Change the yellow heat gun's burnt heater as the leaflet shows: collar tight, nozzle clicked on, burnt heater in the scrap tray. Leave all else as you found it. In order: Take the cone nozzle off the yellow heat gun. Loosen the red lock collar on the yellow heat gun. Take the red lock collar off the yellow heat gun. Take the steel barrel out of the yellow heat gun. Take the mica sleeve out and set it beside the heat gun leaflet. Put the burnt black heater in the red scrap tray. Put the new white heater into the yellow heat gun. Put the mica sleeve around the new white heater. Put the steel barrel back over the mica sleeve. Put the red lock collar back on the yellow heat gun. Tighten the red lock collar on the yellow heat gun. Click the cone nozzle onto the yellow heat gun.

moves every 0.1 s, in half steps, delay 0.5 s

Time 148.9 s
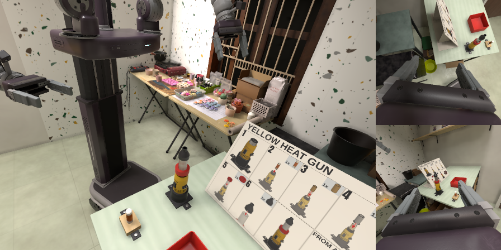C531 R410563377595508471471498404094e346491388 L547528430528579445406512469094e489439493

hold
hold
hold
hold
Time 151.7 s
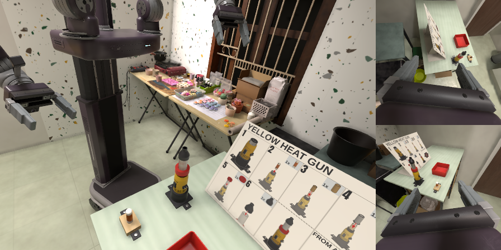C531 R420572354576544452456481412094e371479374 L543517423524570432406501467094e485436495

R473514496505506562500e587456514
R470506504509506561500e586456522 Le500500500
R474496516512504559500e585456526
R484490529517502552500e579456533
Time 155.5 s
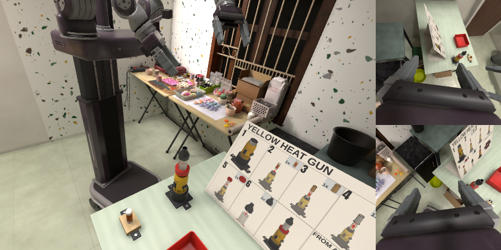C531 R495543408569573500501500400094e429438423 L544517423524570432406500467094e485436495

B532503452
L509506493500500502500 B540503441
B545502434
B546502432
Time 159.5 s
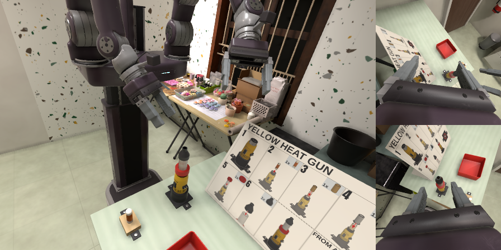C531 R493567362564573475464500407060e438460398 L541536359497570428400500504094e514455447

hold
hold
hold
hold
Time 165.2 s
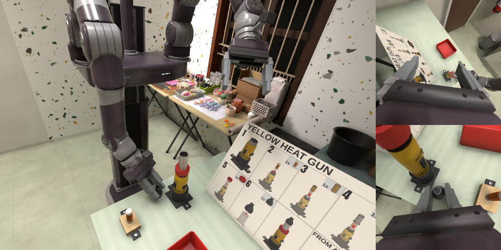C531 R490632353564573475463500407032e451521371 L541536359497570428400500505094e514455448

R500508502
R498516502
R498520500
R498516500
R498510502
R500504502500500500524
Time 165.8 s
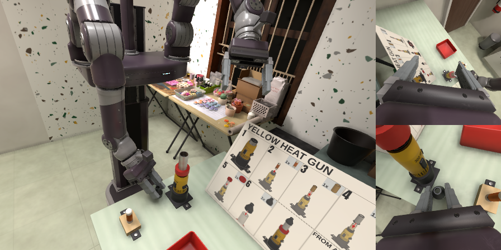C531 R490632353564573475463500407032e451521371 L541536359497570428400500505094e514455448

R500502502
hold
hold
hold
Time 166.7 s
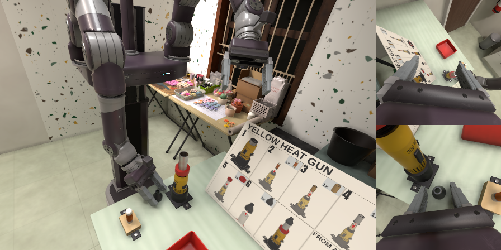C531 R490637353564573475464500407056e451526371 L541536359497570428400500505094e514455448

R449448499 L439562496529520490500
R433456499 L441564498529520490495
R429466500 L443566500527518490500
R437476501 L448566501527518490496
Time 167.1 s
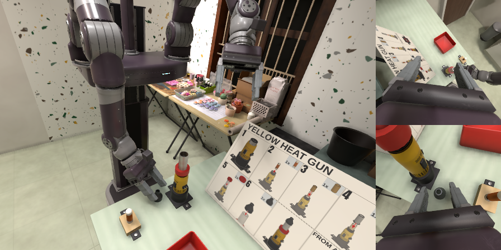C531 R490630353564573475463500407053e451521371 L535543359494577437401502512084e513455444

R462488501 L452570501527520490500
R486496502 L458572502529520490500
L464574503529518492500
L470576504527518492500
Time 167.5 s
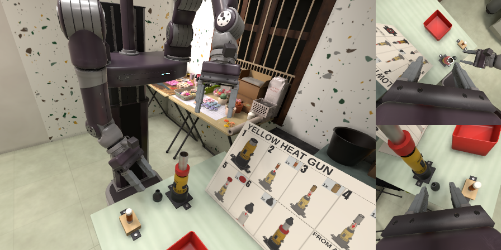C531 R477619352564573475463500407053e439508368 L520559357493591459404505529074e509461431

L477580507527520490500
L483578508525518490500
L491566505517512494500
L497550505508514497500
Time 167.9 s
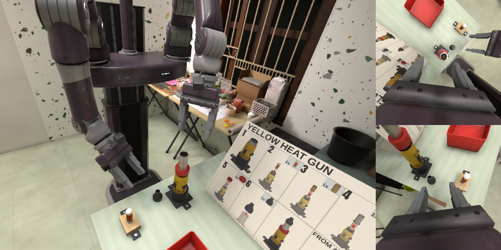C531 R472618352564573475464500407053e434507367 L511573356495597478409504541070e505469422

L501526504502548500500
L501506504500588500500
L501498504498608502500
L500498502498612502500
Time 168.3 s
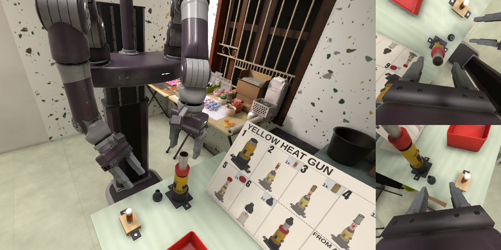C531 R472618352564573475463500407053e434506367 L507590357499600498415500553070e502484410

L500498502500610502500
L500498502500610502500
L500498502500612502500
L500498502500604500500
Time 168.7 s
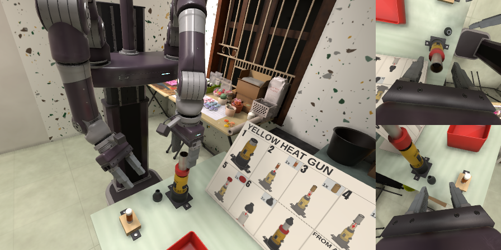C531 R472618352564573475464500407053e434506367 L507595357500600500447500585070e501490407

L501498504500566500500
L501498504
hold
hold
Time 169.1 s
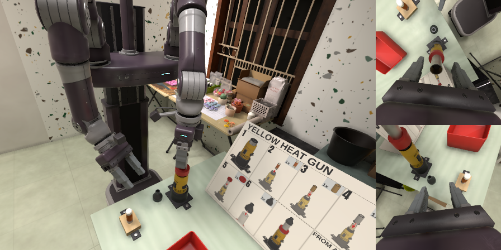C531 R472618352564573475464500407053e434506367 L507595357500600500537500593070e501491407

hold
hold
R501498504 L498496502
hold
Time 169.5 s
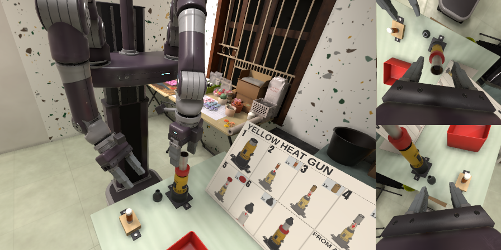C531 R472618352564573475464500407053e434506367 L507595357500600500562500578070e501490407

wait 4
L501498504
hold
hold
L502526500498500500493
L503554495498500500490
L504564497
L502554500
L501530504
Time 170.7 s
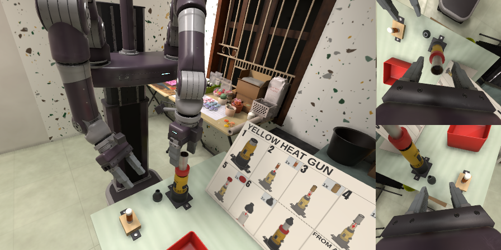C531 R472618352564573475464500407053e434506367 L506595357500600500562500579070e501490407

L501508504
hold
L500498502500500500460
L500500502500500500460
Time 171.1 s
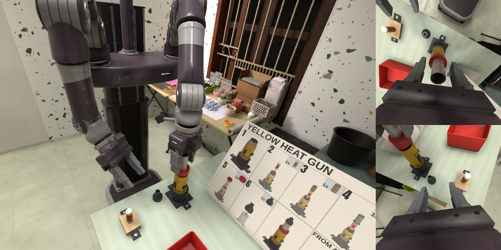C531 R472618352564573475463500407053e434506367 L507604356500600500562500579060e501498405

L500500502500500500460
L501500504500500500490
L501500504500500500490
L501500504500500500490
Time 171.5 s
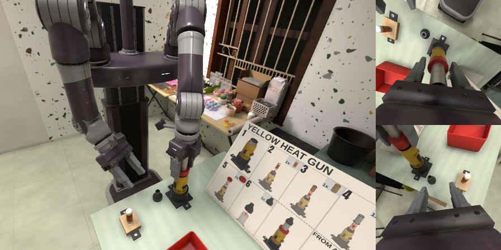C531 R472618352564573475464500407053e434506367 L507608356500600500562500579060e501501404

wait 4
L501498504500462500500
L501498504500422500500
L501498504500404500500
L501498504500404498500
L501498504500404498500
L501498504500404498500
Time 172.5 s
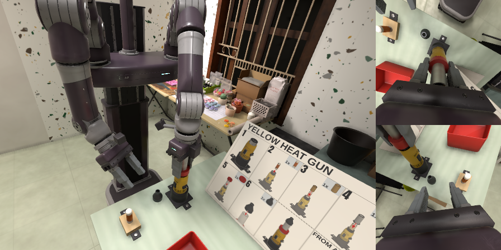C531 R472618352564573475464500407053e434506367 L507608356500600500562500579045e501501404

L501498504500404498500
L501498504500406498500
L501498504502406498500
L501498504502404498500
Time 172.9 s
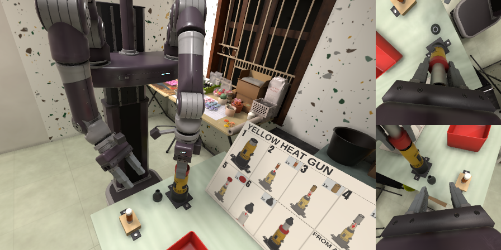C531 R472618352564573475464500407053e434506367 L507608356500600500504500600045e502501404

L501498506502404498500
L501498506502412498500
L501498506502444498500
hold
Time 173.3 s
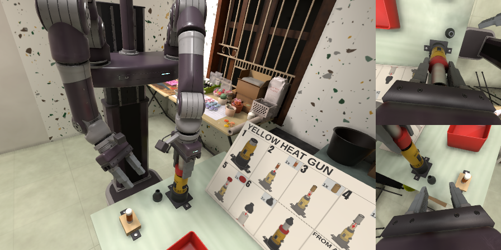C531 R472618352564573475464500407053e434506367 L507608356499600499438500578045e502501404

hold
hold
L501500506502500498510
hold
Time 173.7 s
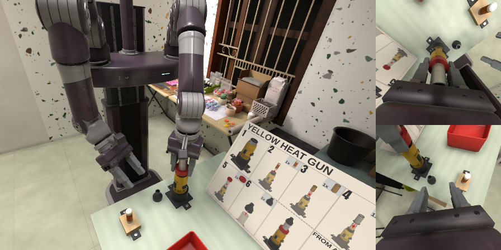C531 R472618352564573475464500407053e434506367 L507608356499600499402499520045e502501404

hold
L500496500500502500500
R500498502 L500496500500526500500
L500498502500568500500
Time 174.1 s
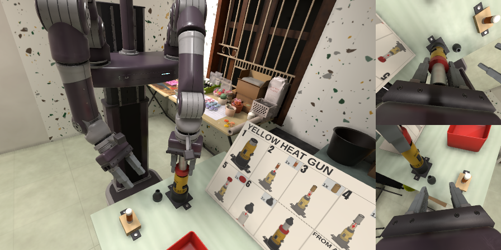C531 R472618352564573475464500407053e434506367 L507608356499600499401499511045e502500404

L501498504500600502500
L501498504500610502500
L500498502500610502500
L500498502498610502500
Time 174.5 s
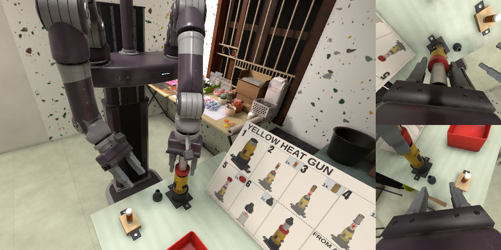C531 R472618352564573475464500407053e434506367 L507608356500600500401500511055e502501404

L500498502498610502500
L501498504500610500500
L501498504500612500500
L500498502500612502500
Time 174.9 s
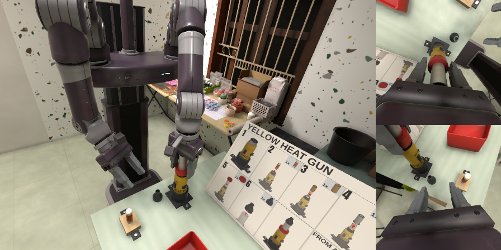C531 R472618352564573475464500407053e434506367 L507608356500600500427500568055e502501404

L500498502500610502500
L501498504500610500500
L501498504500610500500
L500498502500610502500
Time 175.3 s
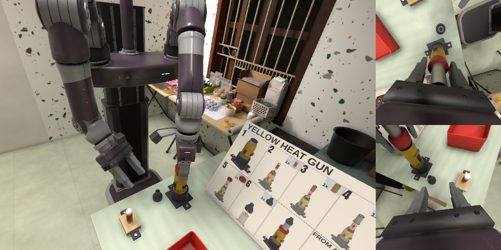C531 R472618352564573475464500407053e434506367 L507608356500600500500500600055e501501404

L500498502500610502500
L500498502500612500500
L500498502498612500500
L500498502500610502500
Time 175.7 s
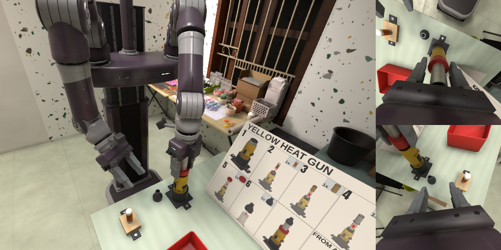C531 R472618352564573475464500407053e434506367 L507608356500600500573500568055e501501405

L501498504500610502500
L501498504500610500500
L500498502498610500500
L500498502500610502500
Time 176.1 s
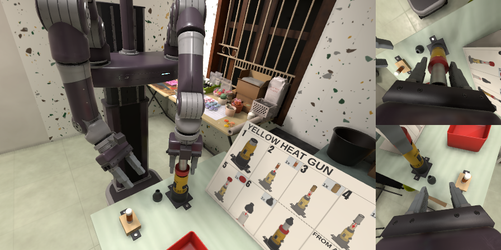C531 R472618352564573475464500407053e434506367 L507608356500600500600500492055e501501405

L500498502500610502500
L500498502498612500500
L501498504498612500500
L501498504500610500500
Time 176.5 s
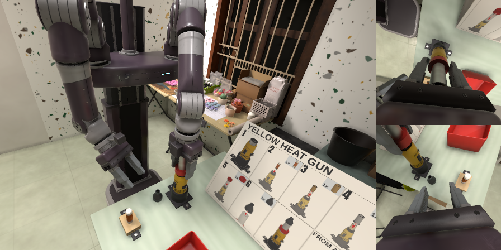C531 R472618352564573475464500407053e434506367 L507608356500600500554500416055e501501405

L500498502500610502500
L500498502500610502500
L500498502500586500500
L500498502498542500500
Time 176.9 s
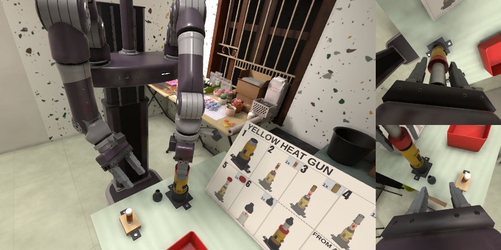C531 R472618352564573475464500407053e434506367 L507608356500600500485500401055e501501405

hold
L501498504500500500500
L501498504500500500460
L500498502500500500460
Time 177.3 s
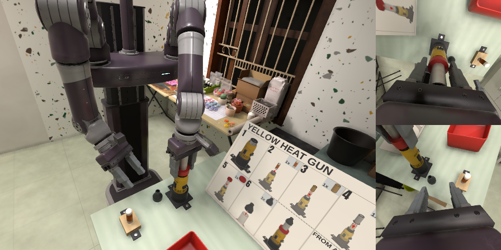C531 R472618352564573475464500407053e434506367 L507608356500600500417500444055e501502405

L500498502500500500460
L500498502500500500490
L500498502500474500490
L500498502500432500490
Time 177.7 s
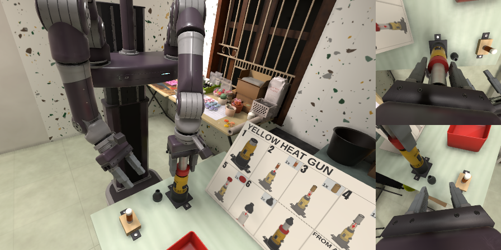C531 R472618352564573475464500407053e434506367 L507608356500600500408500460055e501501405

L500498502500400500500
L500498502500390498500
L500498502500390498500
L500498502500390498500
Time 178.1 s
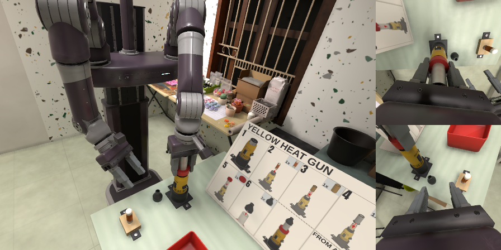C531 R472618352564573475464500407053e434506367 L507608356500600500408500460045e501502405

L500498502500390498500
L501498504502388498500
L501498504502388498500
L501498504502390498500
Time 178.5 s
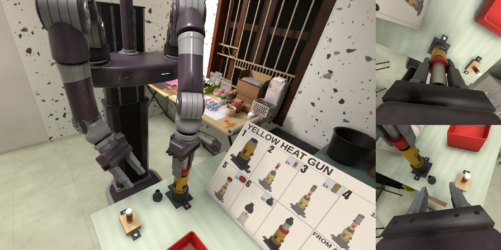C531 R472618352564573475464500407053e434506367 L507608356499600500450500414045e502501405

L501498504502390498500
L501498504502390498500
L501498504502390498500
L501498504502388500500
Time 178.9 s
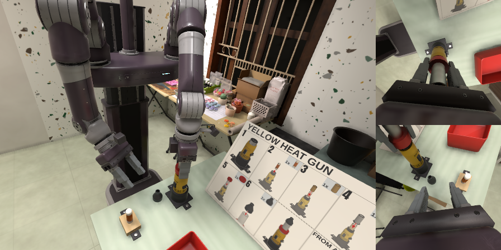C531 R472618352564573475464500407053e434506367 L507608356499600499529500404045e502501405

L501498504502388500500
L501498504502390498500
L501498504502390500500
L501498504502390500500
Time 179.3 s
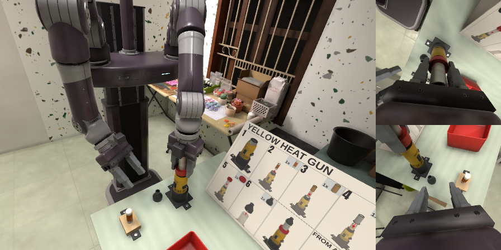C531 R472618352564573475464500407053e434506367 L507607356500600499594500466045e502501405

L501498504502388498500
L501498504502388498500
L501498504502390498500
L501498504502390498500
